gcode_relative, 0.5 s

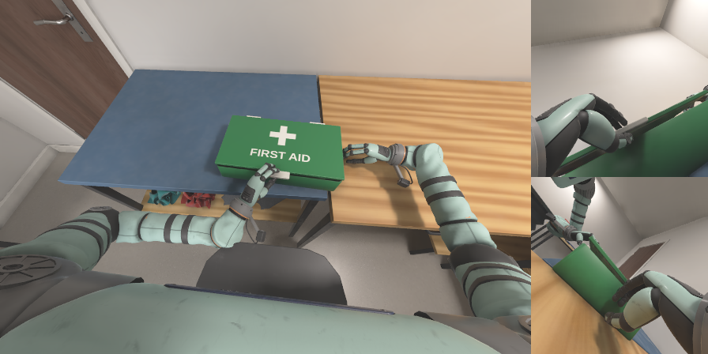R 481 -221 854, 11 71 -70, 10 69 72, 20, tips 13 23 104, 18 55 105, 3 56 105. L 371 10 905, 73 -57 -38, -44 3 -90, 13, tips 13 -27 104, 17 -52 105, 4 -52 105. Base. Head 6 54. Camera 131 7 1342, 46 6 -88, 10 -99 -1

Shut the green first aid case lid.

T1 G91 G1 X0.0 Y0.0 Z0.0 A0.0 B0.0 C0.0 S19.8
T2 G91 G1 X-0.8 Y0.1 Z-10.1 A0.1 B-1.2 C0.1 S12.7
T2 M100 (thumb) 0.0 0.9 1.5
